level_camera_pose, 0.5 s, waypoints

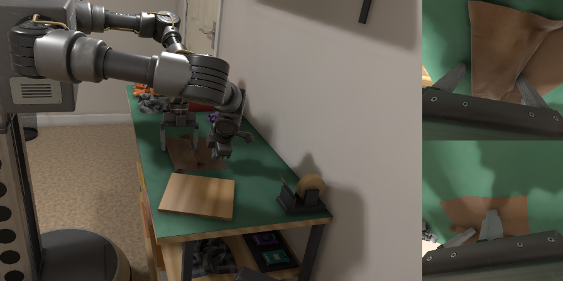R 63 592 1079, -12 88 46, 22 47 -85, 0. L -63 591 1131, 8 95 -30, 97 0 24, 101. Base. Camera 608, 4 44 90, 100 -8 0
R516648520488588546522547415000 L484648533508595470597500524101 B500500500

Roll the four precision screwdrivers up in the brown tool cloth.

R516648520488588545522547414000 L483648532508595470597500524100
